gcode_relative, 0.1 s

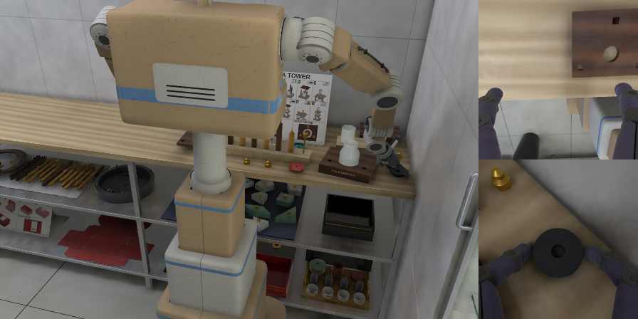R 426 -597 17, 48 -47 -74, -70 -71 0, 62, tips 0 -40 146, 0 39 147. L 428 310 182, 0 0 -100, 0 -100 0, 126, tips 0 75 146, 0 -74 147. Base. Camera -1038 -368 838, 84 22 -49, 26 -97 0

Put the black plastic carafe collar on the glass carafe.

T1 G91 G1 X0.0 Y0.0 Z0.0 A0.0 B0.0 C0.0 S50.0
T1 M100 (thumb) 0.0 1.7 0.0
T1 M100 (index) 0.0 -1.6 0.0
